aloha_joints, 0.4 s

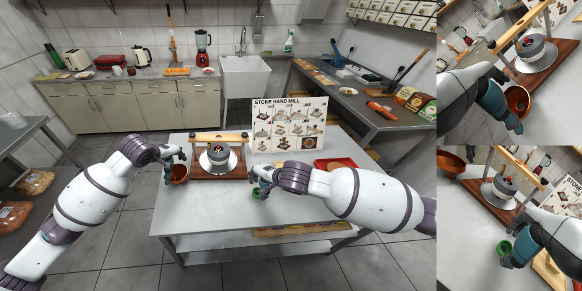R joints 53 61 -70 130 29 -65 58, 512 -168 69, -1 0 -100, 96 28 -1, 64, tips 21 15 153, 34 99 155, 9 101 155. L joints 27 40 -24 123 33 -80 23, 586 198 105, 0 0 -100, -96 30 0, 119, tips 22 12 152, 34 -127 155, 9 -128 155. Torso joints 555. Base. Head 1 44. Camera 129 1 689, 72 1 -69, 1 -100 0
[0.470, 0.703, -0.420, 2.144, 0.583, -1.391, 0.401, 1.00, 0.022, 0.012, 0.152, 0.034, -0.127, 0.155, 0.009, -0.128, 0.155, 0.928, 1.059, -1.227, 2.275, 0.507, -1.134, 1.004, 0.54, 0.021, 0.015, 0.153, 0.034, 0.099, 0.155, 0.009, 0.101, 0.155, 0.555, 0.000, 0.000, 0.000, 0.009, 0.767]

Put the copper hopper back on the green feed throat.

[0.470, 0.703, -0.419, 2.144, 0.583, -1.391, 0.401, 1.00, 0.022, 0.012, 0.152, 0.034, -0.128, 0.155, 0.009, -0.128, 0.155, 0.885, 1.054, -1.236, 2.252, 0.452, -1.110, 1.027, 0.33, 0.021, 0.028, 0.153, 0.034, 0.086, 0.155, 0.009, 0.086, 0.155, 0.555, 0.000, 0.000, 0.000, 0.009, 0.766]
